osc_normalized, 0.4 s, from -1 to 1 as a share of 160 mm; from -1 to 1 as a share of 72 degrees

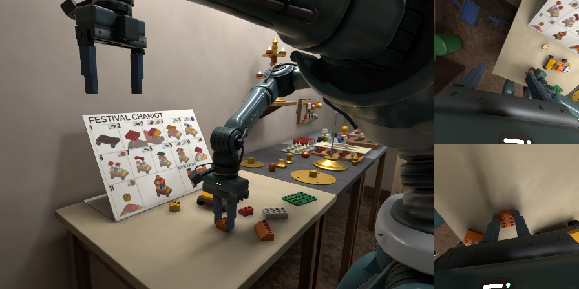R 342 105 19, -1 0 -100, 100 -4 -1, 30. L 423 332 344, 1 0 -100, 19 -98 0, 88. Base. Camera -24 586 346, 62 -76 -21, -77 -64 3

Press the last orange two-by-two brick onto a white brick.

[0.044, -0.056, 0.371, 0.001, -0.001, 0.021, 0.98, 0.000, 0.000, 0.000, 0.000, 0.000, 0.000, -0.61, 0.000, 0.000, 0.000]
